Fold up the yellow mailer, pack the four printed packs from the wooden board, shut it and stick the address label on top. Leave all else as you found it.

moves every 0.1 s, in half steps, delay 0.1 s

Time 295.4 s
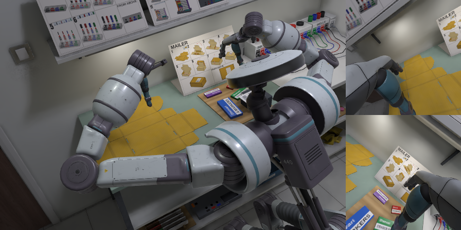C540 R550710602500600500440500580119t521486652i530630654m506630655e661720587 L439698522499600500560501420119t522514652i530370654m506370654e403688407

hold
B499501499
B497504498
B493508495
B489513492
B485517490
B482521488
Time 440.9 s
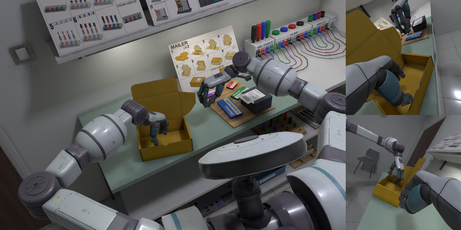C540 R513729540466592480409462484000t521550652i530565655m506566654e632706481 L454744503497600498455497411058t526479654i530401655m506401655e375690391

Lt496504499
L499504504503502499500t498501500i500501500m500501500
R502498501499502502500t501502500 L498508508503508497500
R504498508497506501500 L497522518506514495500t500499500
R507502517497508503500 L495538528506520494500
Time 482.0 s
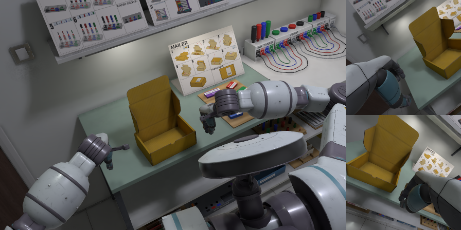C540 R512730494500600500465500594000t519551653i530564654m506563654e635695480 L408719453494598516535517408059t522482653i530402655m506402655e365692320

hold
B500499501
B500495503
B501490505
B502484507
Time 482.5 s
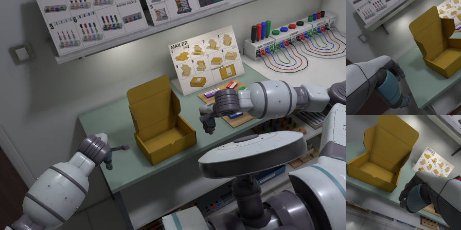C540 R512730494500600500464500593000t519551653i530564654m506563654e635695480 L408719452494599516535517408059t522482653i530402655m506402655e365692320

B503479509
B504474512
B505470514
B505467515
B505464516
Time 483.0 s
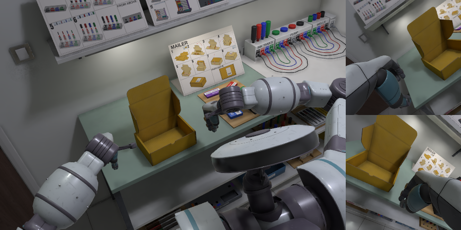C540 R516729497500600500461500592000t519551653i530564654m506563654e640695488 L414719452493599516538517409059t522482653i530402655m506402655e376692318

B506462518
B506461519
B506461518
B506462517
B506463517
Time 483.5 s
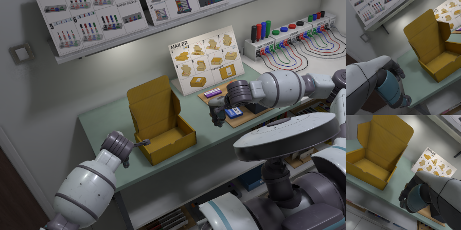C540 R523730504500600500455500590000t519551653i530564654m506563654e647695503 L424719453492599515544517412059t522482653i530402655m506402655e394692317

Rt501503500 B505465517
B504467515
B504471513
Rt501502500 B504476511
Rt501501500 B503481509
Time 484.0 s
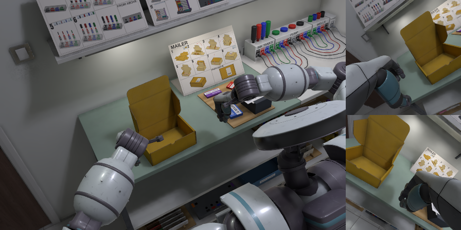C540 R530730511500600500451500587000t520551653i530565655m506564654e653695516 L433719455491599515549517414059t522482653i530402655m506402655e411692317

B502485507
Rm499500500 B501491505
hold
hold
Ri500498500
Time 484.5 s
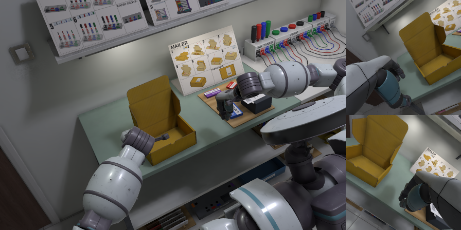C540 R532730514500600500449500586000t520551653i530565655m506564654e655695522 L436719455491599514551517415059t522482653i530402655m506402655e417692317

hold
Rt500501500
Ri500498499
Rt500501500
hold
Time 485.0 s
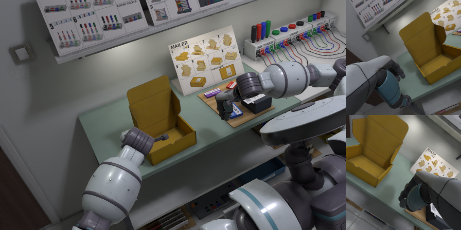C540 R531730514500600500449500586000t519551654i531564655m505564654e655695522 L436719455491599514551517415059t522482653i530402655m506402655e417692317

hold
hold
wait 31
R501500507500496500500t501499500i499500500m500502501
R503500515500490500500t500485502i500513502m500513502
R506502528500482500500t500465502i501534503m500536503
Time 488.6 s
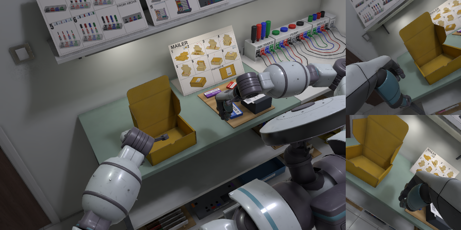C540 R531730514500600500448500586000t519551654i531565655m505564654e655695521 L436719455491599514551517415059t522482653i530402655m506402655e417692317

R506502539500476500500t501459500i500545500m500539501
R509504552499468502500t501469499i499533498m501535498
R511504557499462502500t501480498i499518497
R512506563499460502500t500491498
R510504562499460502500t501496498e537506485
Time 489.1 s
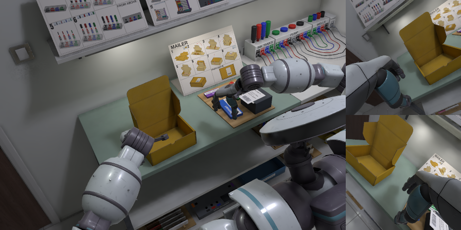C540 R533730524501600500429501571086t520506655i530612655m506612655e664698519 L436719455491599515551517415059t522482653i530402655m506402655e417692317

R510504562499460502500t501499499
R510504562501460503500
R510504564501460503500
R510504564499460502500
R510504564499460502500
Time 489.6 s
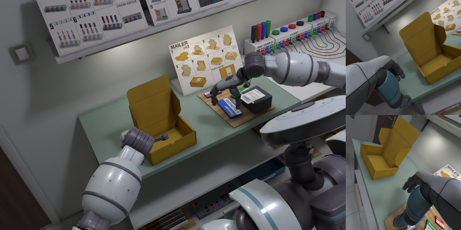C540 R535731540500600500409500541092t521502653i530614655m506614655e671700516 L436719455491599515551517415059t522482653i530402655m506402655e417692317

R510506562499460502500
R510504562500460500500
R510504562500460500500e475506509
R509504561500460500500
R510504562500460500500
